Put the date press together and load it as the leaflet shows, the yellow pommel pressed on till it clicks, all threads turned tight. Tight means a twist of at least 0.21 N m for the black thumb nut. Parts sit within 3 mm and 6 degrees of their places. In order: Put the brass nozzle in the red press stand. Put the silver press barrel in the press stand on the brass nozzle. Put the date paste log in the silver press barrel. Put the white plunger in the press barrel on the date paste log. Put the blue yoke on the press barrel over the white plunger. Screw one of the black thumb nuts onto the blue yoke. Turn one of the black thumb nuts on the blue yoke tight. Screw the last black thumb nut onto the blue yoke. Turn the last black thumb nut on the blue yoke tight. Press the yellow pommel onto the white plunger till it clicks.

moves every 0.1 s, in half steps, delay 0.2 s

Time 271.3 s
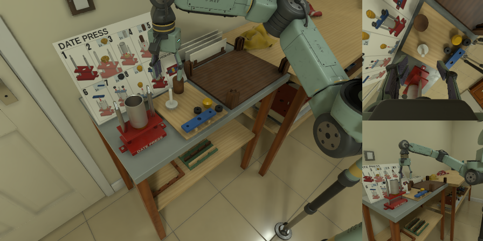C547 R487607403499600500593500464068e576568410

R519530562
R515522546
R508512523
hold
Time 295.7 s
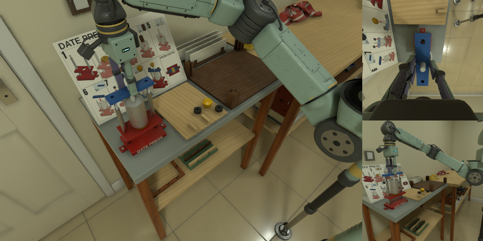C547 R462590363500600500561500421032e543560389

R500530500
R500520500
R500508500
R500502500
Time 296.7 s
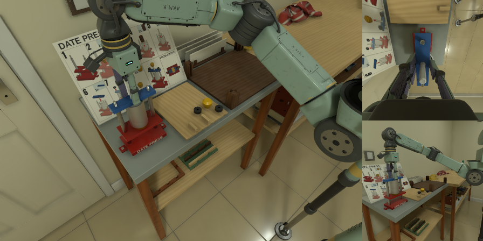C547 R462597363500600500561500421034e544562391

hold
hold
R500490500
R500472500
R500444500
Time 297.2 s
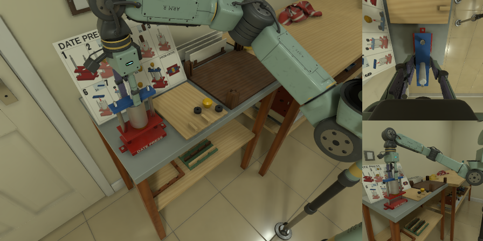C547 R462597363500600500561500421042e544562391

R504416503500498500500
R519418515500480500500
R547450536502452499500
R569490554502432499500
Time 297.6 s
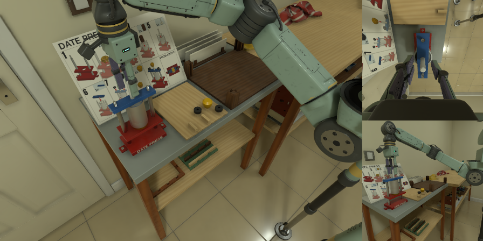C547 R463583363500600499563500422042e544556387

R578516558500422500500
R577530552500422500500
R579538546499420498500
R582544538499418498500e582530552
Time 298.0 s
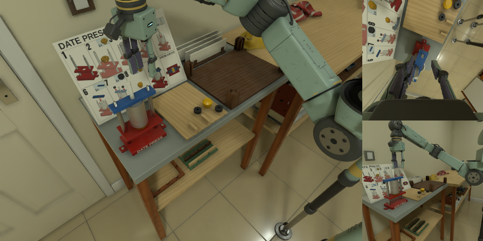C547 R477582374499600500592501461042e557560399

R583548533499420498500e585526545
R584550526499422498500e590520538
R581552520499422498500e590518529
R583558519501420497500e592522524
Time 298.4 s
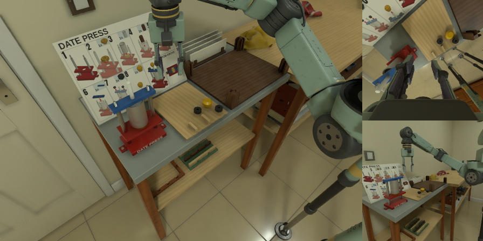C547 R494591382499600500598501518042e575566409

R580556519500422500500e593520516
R582556518499422498500e593524514
R582554518499422498500e594520507
R580556519499422498500e597514498
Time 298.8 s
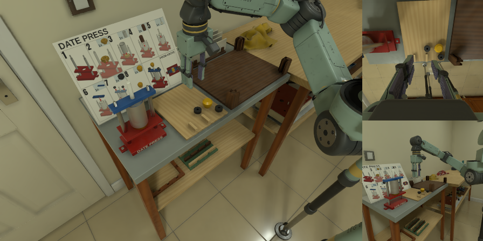C547 R511603386499600500573500568042e595571413

R575554517499428498500e585526498
R556544511499446498500
R532534508500468500500
R515524503500484500500
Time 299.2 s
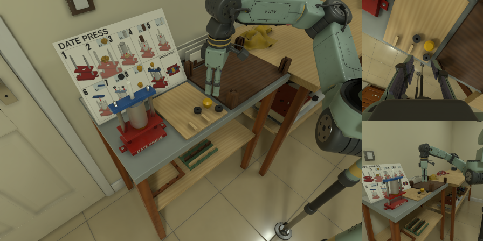C547 R527614389500600500528500596042e612577414

hold
hold
hold
hold
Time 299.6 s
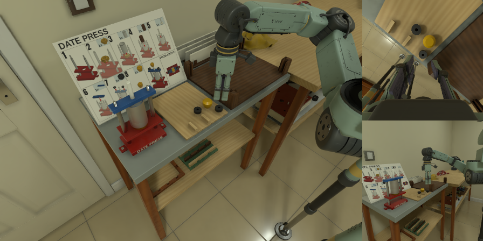C547 R530618390499600500517500599042e615580414

hold
R501514502500500500497
R501532502
R500548500
R500558500
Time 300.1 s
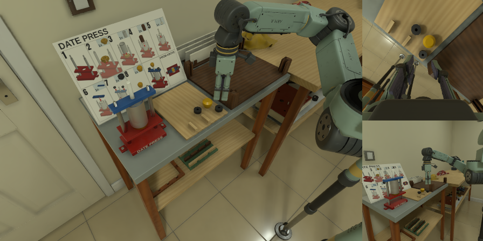C547 R530620390500600500517500599040e615582414

R500558500
R500554500
R500540500
R500526500
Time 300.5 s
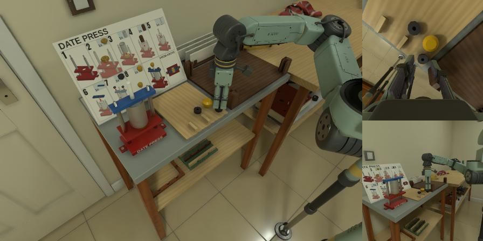C547 R530632390500600500517500599039e616588415

hold
hold
R500500500
hold
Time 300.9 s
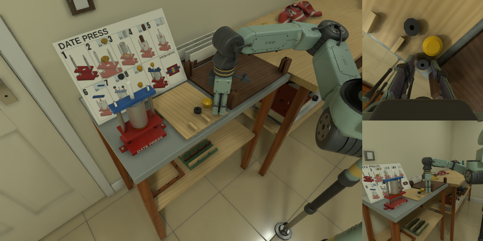C547 R530637390500600500517500599039e616590416

R500500500500500500461
hold
hold
hold
hold
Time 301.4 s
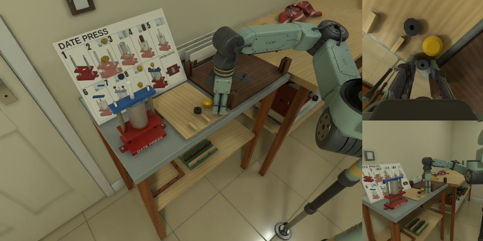C547 R530637390500600500517500599029e616590416

hold
R500496500
R499482498
R496464497
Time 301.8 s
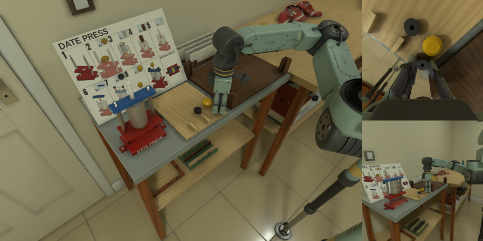C547 R530637390500600500517500599028e616590416

R484440491
R470420482500498500500
R454416473e439438496
R443422465499496498500
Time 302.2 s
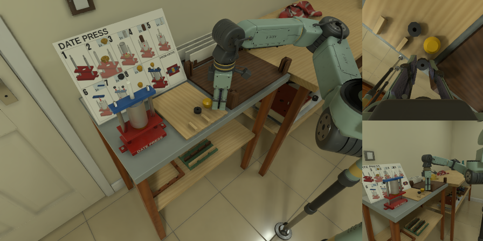C547 R528627389499600500517500598028e611583415

R433432459
R429438456500496500500
R427438457
R430438458501496502500
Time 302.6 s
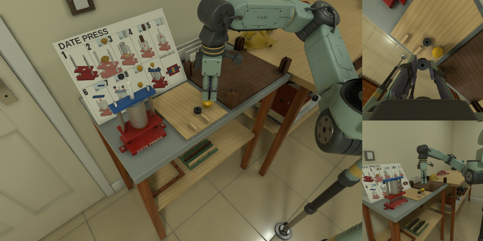C547 R515611381501600500515500599028e594571414

R429438456
R429440456501496502500
R427440457
R426442460500496500500e424460455
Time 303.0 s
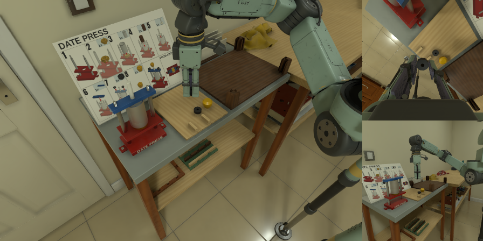C547 R500598372500600500512500599028e576563408

R423444462
R419448464501496502500
R415454468501496502500
R411458473501496502500
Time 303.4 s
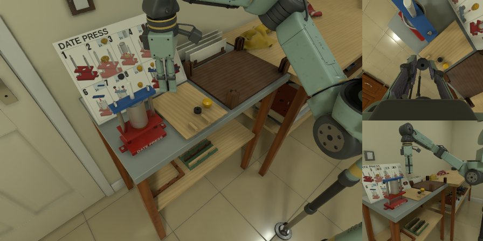C547 R484585363501600500510500600028e559555397

R405464478
R402474482501496502500
R410494484
R425512488
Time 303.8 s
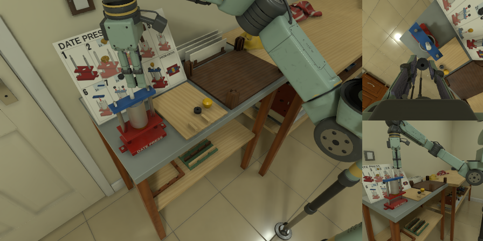C547 R465577357501600500507500600028e540553381

R452522494502498504500
R478526501
R493518504
hold
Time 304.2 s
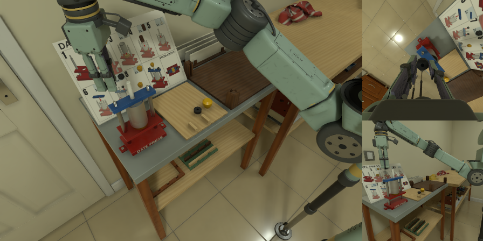C547 R452579355500600500505500600028e532556374

hold
hold
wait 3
R500508500500494500500
R502516499500490500500
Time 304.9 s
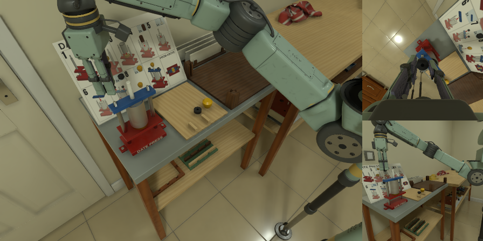C547 R452580355500600500505500600028e532556374

R502522499500486500500
R502526499499484498500
R501530502499486498500
R501532502500490500500
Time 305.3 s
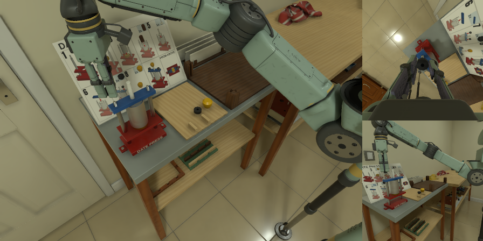C547 R452584355500600500497500600028e532558377

R501528502
R500520500
R500516500
R500522500499500498500
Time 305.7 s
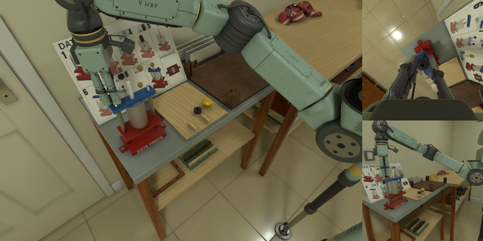C547 R452589355500600500491500600028e533561379

hold
hold
R501504502500546500500
R501504502500592500500
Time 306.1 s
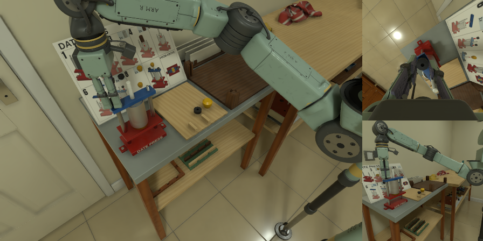C547 R452592355500600500491500600028e533562380

R501504502499612498500e509480495
R501504502499616498500
R501504502500614500500
R501504502500614500500
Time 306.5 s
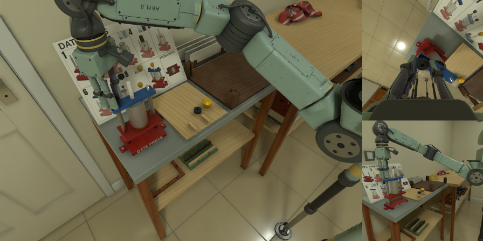C547 R452592355500600500551500586028e535558380

R501502502499618498500e501498497
R501502502499616498500
R501502502500616500500e500498500
R501502502502614499500e499504503
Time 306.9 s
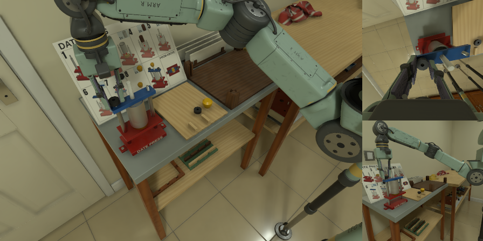C547 R452592355500600500598500520028e535557379

R501502502502618499500
R501502502500614500500e498502501
R501502502500616500500
R501502502499618498500e499498498
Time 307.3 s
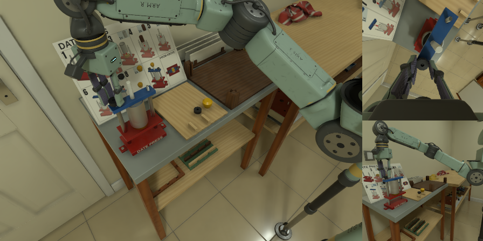C547 R452592355500600500582500442028e535557379

R501502502499616498500e498502501
R501502502500616500500e495506503
R501502502500614500500
R501502502499614498500e498502501
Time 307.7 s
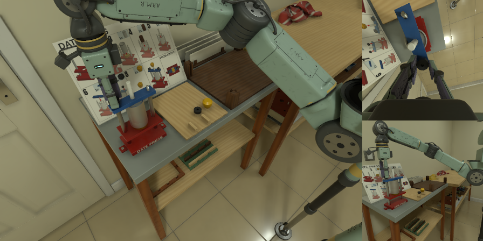C547 R452592355500600500512500401028e535557379

R501502502499616498500
R501502502499614498500e500500500
R501502502500614500500e499506503
R501502502500614500500
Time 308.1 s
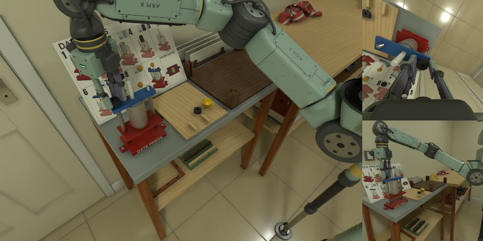C547 R452592355500600500434500425028e535556379

R501502502500614500500e502496499
R501502502500616500500e499504503
R501502502500616500500
R501502502500616500500
